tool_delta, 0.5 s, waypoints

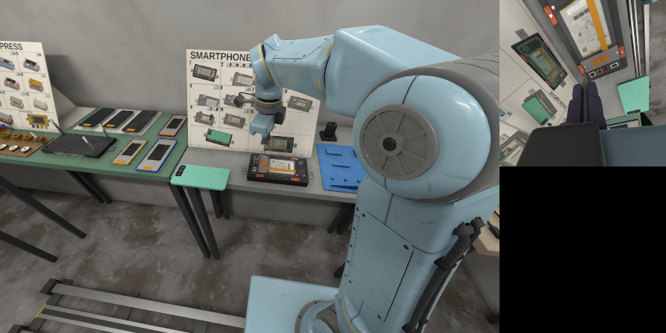R 48 324 430, 1 100 -1, -37 0 -93, 7. Base. Head 8 46. Camera 425, 0 72 70, 100 0 0

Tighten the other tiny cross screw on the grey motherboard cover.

R496501500501501384494 B500499500
